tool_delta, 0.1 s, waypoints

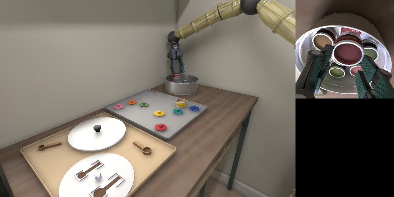R 204 292 1147, 11 93 -36, 95 0 31, 51. Base. Camera 408, -1 40 92, 100 1 0

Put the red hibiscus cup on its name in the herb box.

R515501538500500501490 B500500500
